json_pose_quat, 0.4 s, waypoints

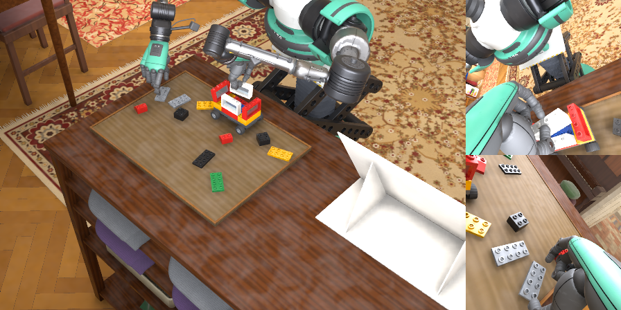R 537 -84 863, 1 0 -100, 74 67 1, 40, tips 15 9 117, 15 85 117, 6 44 74, -10 40 66, -21 39 60. L 420 167 973, 2 -2 -100, 91 41 1, 4, tips 18 -33 107, 18 -59 108, 7 -45 63, -10 -42 56, -22 -42 51. Base. Camera 1163 1217 1969, -40 -59 -70, -82 57 -1
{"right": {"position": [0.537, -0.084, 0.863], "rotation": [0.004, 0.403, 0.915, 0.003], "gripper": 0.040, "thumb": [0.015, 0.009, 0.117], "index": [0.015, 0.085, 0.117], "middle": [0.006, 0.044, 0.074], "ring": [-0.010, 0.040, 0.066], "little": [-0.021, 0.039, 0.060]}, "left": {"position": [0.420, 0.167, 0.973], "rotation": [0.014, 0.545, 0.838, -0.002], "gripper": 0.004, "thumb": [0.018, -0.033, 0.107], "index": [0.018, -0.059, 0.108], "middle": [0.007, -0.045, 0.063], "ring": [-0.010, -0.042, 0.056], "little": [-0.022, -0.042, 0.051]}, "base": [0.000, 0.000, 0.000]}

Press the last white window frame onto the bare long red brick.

{"right": {"thumb": [0.014, 0.010, 0.116], "little": [-0.021, 0.039, 0.059]}, "left": {"position": [0.395, 0.137, 0.966], "rotation": [0.014, 0.621, 0.783, -0.004], "gripper": 0.001, "thumb": [0.018, -0.039, 0.103], "index": [0.019, -0.052, 0.104], "middle": [0.007, -0.044, 0.063], "ring": [-0.010, -0.042, 0.057], "little": [-0.021, -0.041, 0.051]}}
